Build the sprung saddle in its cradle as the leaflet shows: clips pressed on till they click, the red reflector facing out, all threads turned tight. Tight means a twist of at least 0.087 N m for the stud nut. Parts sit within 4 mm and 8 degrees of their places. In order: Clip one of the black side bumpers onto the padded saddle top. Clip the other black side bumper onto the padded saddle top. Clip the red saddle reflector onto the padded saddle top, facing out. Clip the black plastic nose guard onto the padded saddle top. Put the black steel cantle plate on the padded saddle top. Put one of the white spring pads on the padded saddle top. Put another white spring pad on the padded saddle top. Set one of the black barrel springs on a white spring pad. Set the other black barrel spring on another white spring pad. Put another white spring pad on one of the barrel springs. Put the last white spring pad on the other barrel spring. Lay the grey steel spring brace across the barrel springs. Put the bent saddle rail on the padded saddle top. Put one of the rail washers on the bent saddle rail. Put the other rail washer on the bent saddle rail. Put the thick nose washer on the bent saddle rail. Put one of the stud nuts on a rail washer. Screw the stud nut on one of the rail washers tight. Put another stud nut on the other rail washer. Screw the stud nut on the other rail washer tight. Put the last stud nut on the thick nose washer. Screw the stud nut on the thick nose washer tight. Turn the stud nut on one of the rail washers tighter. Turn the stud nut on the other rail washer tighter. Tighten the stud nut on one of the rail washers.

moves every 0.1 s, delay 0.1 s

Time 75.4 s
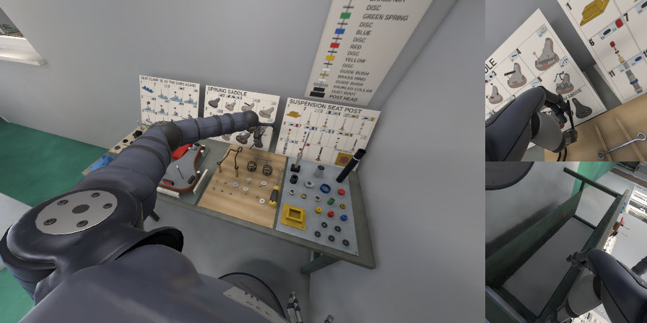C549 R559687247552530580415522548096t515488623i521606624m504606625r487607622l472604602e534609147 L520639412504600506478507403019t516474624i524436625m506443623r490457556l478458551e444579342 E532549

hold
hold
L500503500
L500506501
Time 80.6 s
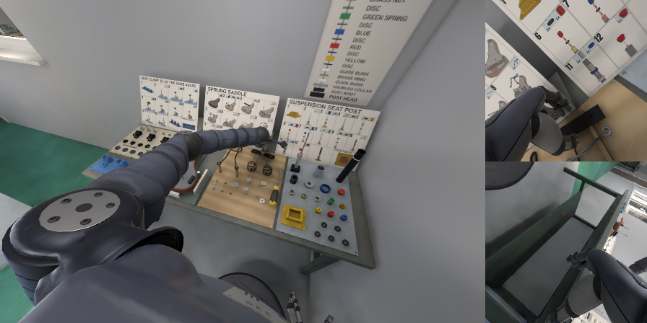C549 R559687247552530580415522548096t515488623i521606624m504606625r487607622l472604602e534609147 L532658407495600506461504408040t515481625i524426626m506426625r490460566l479461559e460587340 E532549

L500511500
L500507500
L500504500
hold
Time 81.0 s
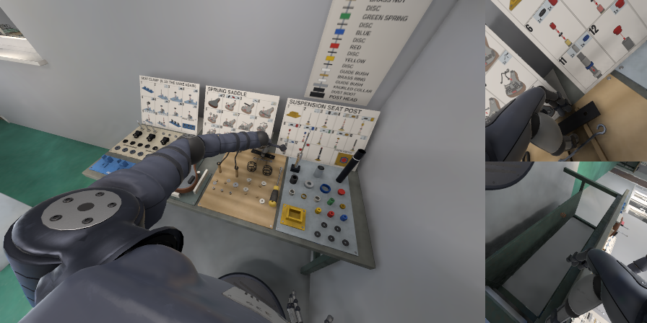C549 R559687247552530580415522548096t515488623i521606624m504606625r487607622l472604602e534609147 L532662407495600506461504408040t514481624i524426626m506426625r490460566l479461559e461588340 E532549

Lt501500500
Lt501495500i500506499m500504500
hold
Li500506500m500504500
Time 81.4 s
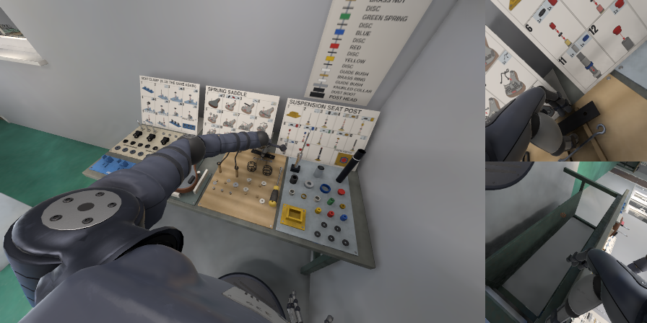C549 R559687248552530580415522548096t515488623i521606624m504606625r487607622l472604602e534609147 L532662407495600506461504408036t514480625i524430625m506429625r490460566l479461559e461588340 E532549

Lt501494500i500504500m500504500
Li500504500m500504500
Lt501494500i500505500m500504500
Lt501493499i500505500m500504500
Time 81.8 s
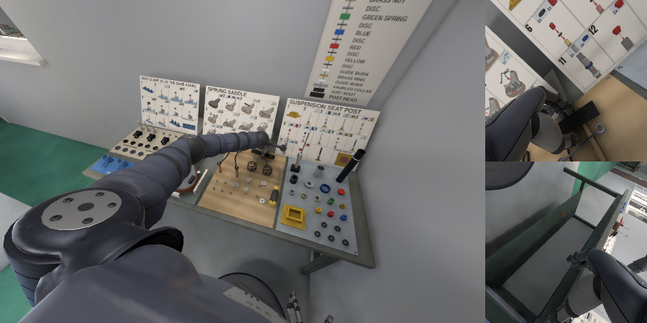C549 R559687248552530580415522548096t515488623i521606624m504606625r487607622l472604602e534609147 L532662407495600506461504408030t514479625i524434625m506433625r490460566l479461559e461588340 E532549

Lt501492499i500505500m500505500
Lm500505500
Lt501496500i499501500m501500500
Lt502492499i499503499m500501499r500500499l500500499
Lt502487497i499505498m500503498r500500497l501500497
Lt502486497i499506498m499505498
